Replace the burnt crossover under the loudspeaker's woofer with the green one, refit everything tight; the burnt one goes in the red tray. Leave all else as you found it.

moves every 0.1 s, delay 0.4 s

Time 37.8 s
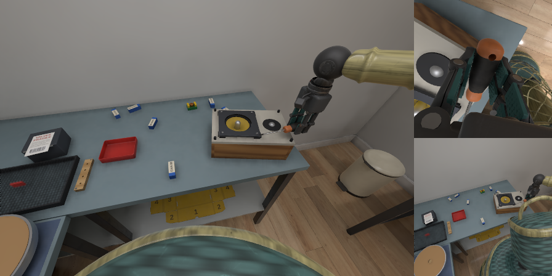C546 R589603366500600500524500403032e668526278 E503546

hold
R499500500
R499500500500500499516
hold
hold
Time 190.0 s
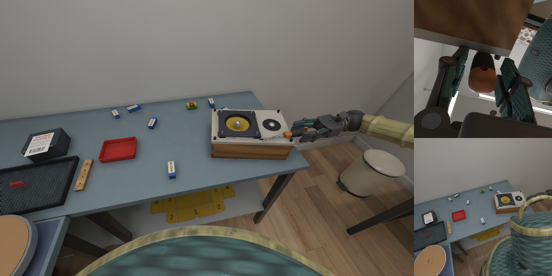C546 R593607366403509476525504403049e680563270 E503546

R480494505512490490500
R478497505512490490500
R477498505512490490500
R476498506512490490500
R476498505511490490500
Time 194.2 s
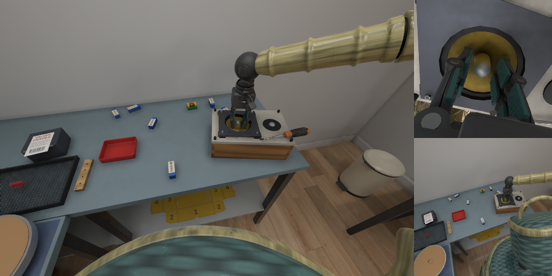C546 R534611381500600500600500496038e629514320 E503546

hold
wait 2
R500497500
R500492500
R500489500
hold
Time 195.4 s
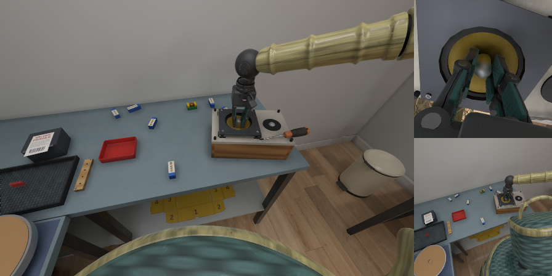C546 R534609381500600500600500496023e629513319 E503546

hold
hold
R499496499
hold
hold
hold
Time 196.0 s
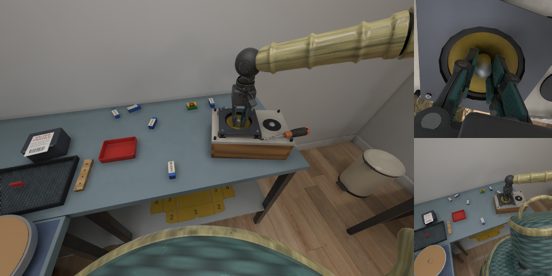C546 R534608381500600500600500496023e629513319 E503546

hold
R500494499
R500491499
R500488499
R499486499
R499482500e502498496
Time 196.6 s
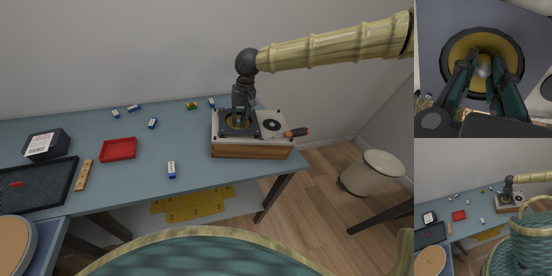C546 R534608381500600500600500496023e629513319 E503546

R499479500e502497496
R499475500
R498472500
R494474500
R489479501
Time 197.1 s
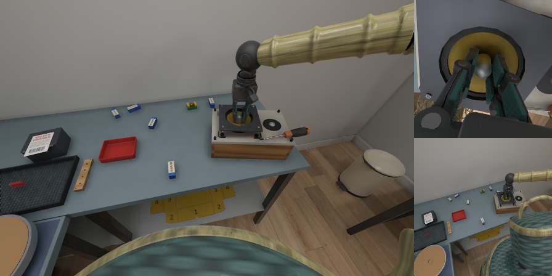C546 R534602381500600500600500496023e630511317 E503546

R481487501e487495507
R473492501e481497512
R464495503e473495516
R458495503e467493518
R454496503e463493519
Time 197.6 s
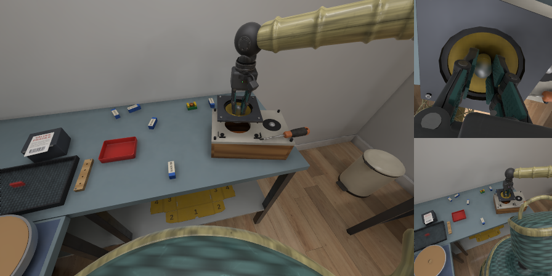C546 R529591382500600500600500496023e626506317 E503546

R452497503e461495519
R452497504e460496518
R452496504e460496516
R452496503e459497515
R453496503e460499514
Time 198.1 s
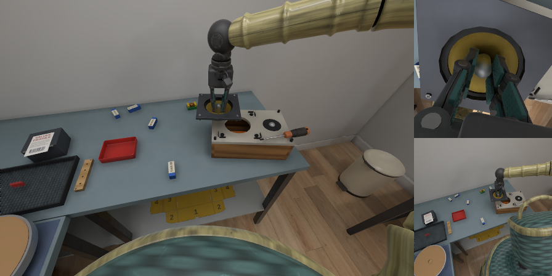C546 R509591383500600500600500496023e613504324 E503546

R457497503
R462500503
R469505502e472505510
R475510502
R482518502
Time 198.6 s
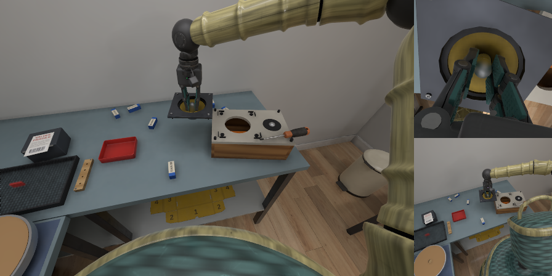C546 R481591385500600499600500496023e586503335 E503546

R488524500
R494532499e492515511
R498537500e495518512
R501537500e496517510
R501533499e496515508
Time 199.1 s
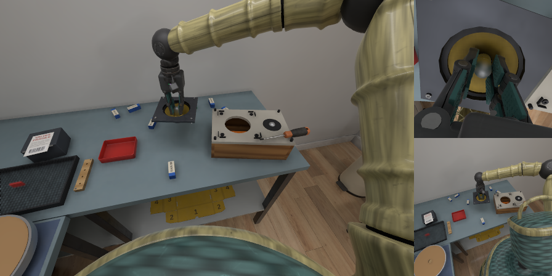C546 R469598386500600500600500496023e575506339 E503546

R501525498e497512507
R501517499
R500511500
R500507499
R500504499
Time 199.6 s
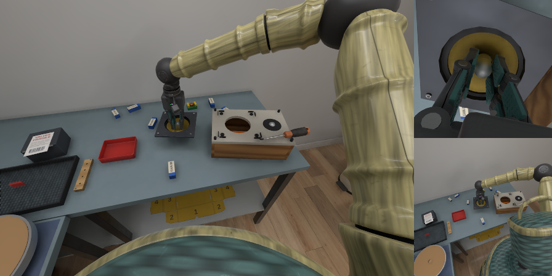C546 R468620386500600500600500496023e571516345 E503546

R500503499
R500501500
hold
hold
R501501499501500500510
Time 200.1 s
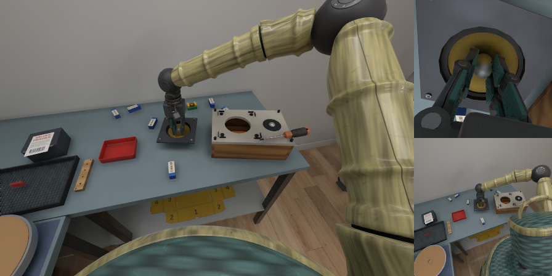C546 R468626386500600500600500496023e570518347 E503546

hold
hold
R500500500
R500488500e503498498
R500466500e506488493
R501451500e509479488
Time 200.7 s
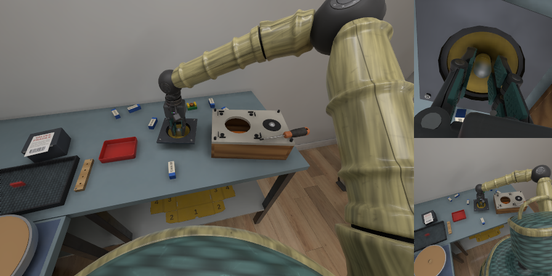C546 R468627387500600501600500496033e569518347 E503546

R503447499e510477486
R508456499499496500500e513483488
R515470499499491500500e518491492
R519483499500486500500e522499495
R521492499500483500500
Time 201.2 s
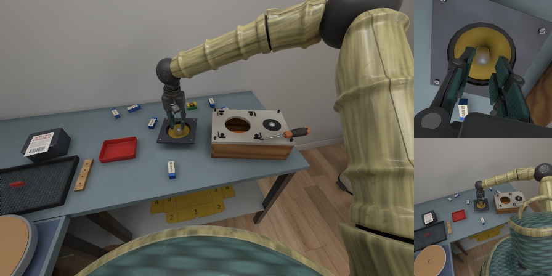C546 R468615387500600501600500496033e572513344 E503546

R523497498500482500500
R525499498499482500500
R526499497499481499500e527508497
R527500497500481499500e528509497
R527500498500482500500e528508495
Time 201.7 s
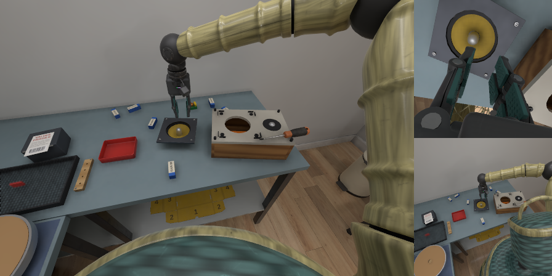C546 R477599386500600501598500519033e585509339 E503546

R527500498500482500500e527508494
R526500498500482500500e526509494
R526500498500482500500e526509494
R526500498500482500500e525508493
R527500498500482500500e525508492
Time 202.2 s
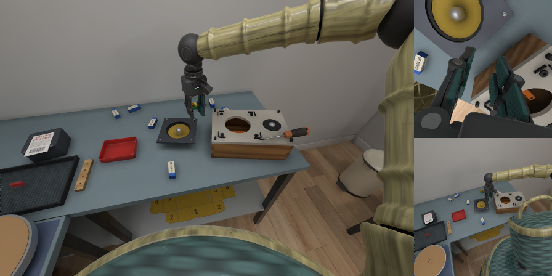C546 R490599385500600500588500548033e597513337 E503546

R526500498500482500500e524508491
R526499498500482500500e524509491
R526500497500482499500e523510491
R527500498499482499500
R526500498499482500500
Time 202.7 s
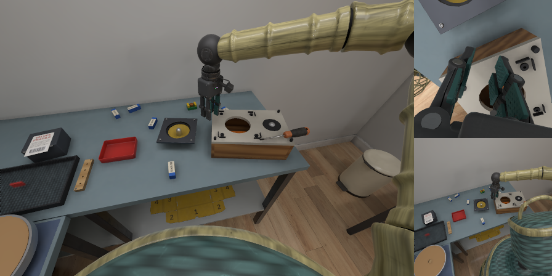C546 R505600384499600501566500575033e612517333 E503546

R526499498500482500500
R526500497500481500500e523510489
R526500498500482500500e523512489
R523507498500484500500e520512490
R519517498500487499500e515514494
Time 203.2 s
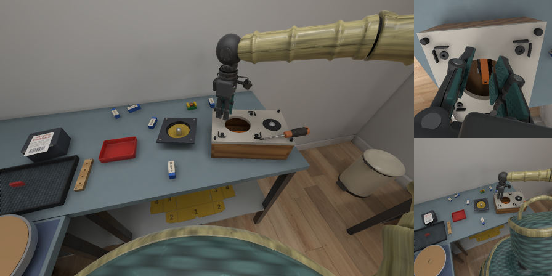C546 R521599383500600500534500594033e627523326 E503546

R512518499500492499500
R504510500500497500500
hold
hold
hold
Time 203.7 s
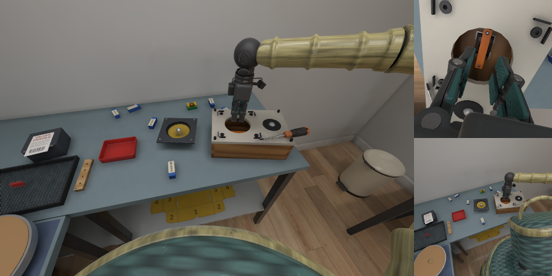C546 R533603382500600500506500600033e636528323 E503546

R500511500
R499522499
R499527499
R499526500e500513506
R499525500e499514507
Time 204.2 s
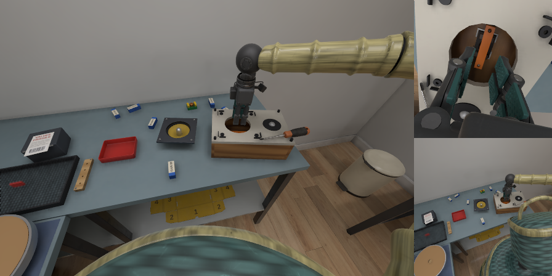C546 R534606382500600500503500600033e637530323 E503546

R499525500e499512506
R499519499e499509504
R499513499
R500506500
hold
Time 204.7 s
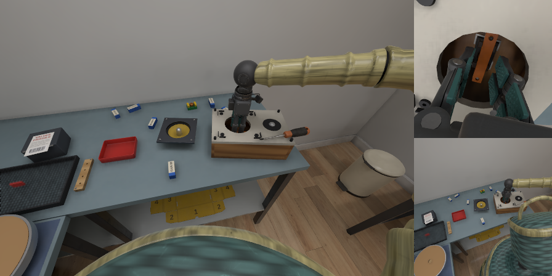C546 R533620382500600500503500600033e636536326 E503546

hold
R500499499500500500467
hold
R499500500
hold
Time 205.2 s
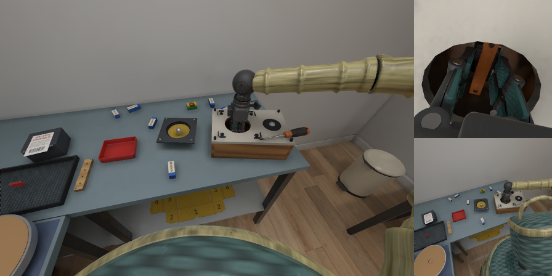C546 R533625382500600500504500600033e636538327 E503546

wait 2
R499498500
R499495500
R499492500
R499488500
R500482499
R500472500e501490495
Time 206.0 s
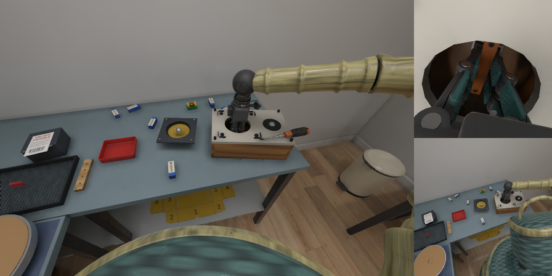C546 R533625382500600500503500600017e636538326 E503546

R500463500e501488494
R500460500e500484493
R499469500e500487494
R499485500
hold
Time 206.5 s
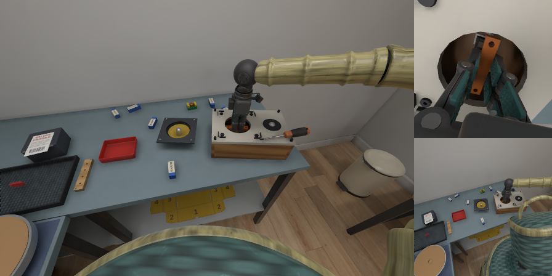C546 R533612382500600500504500600017e637533324 E503546

hold
hold
R501500516
R501500533
R501501540e486505514
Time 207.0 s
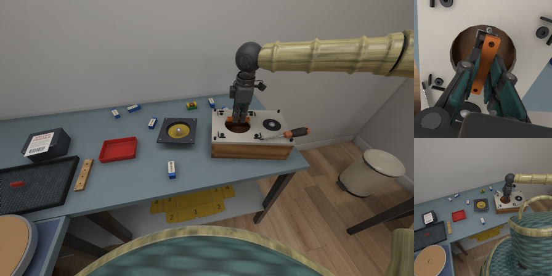C546 R533604382500600500504500600017e637529322 E503546

R500502538e486507514
R501507528e489508512
R500514518e493508509
R500513509e497506505
R500508503e499504502
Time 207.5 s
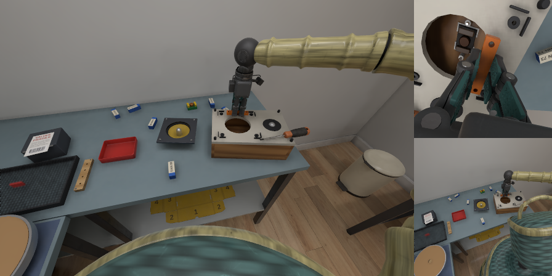C546 R534604395500600499504501600017e633530326 E503546

R500503500
hold
hold
R500502500500500500516
hold
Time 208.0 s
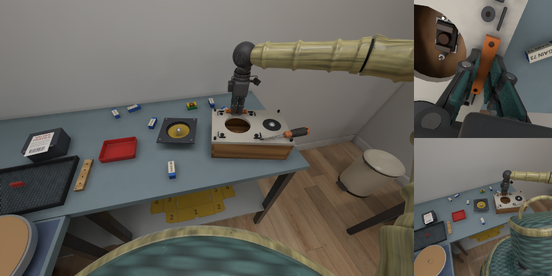C546 R534609402500600500504500600017e629534331 E503546

R499501500
hold
R499495498500500500513
R499484494
R499480483e507491491
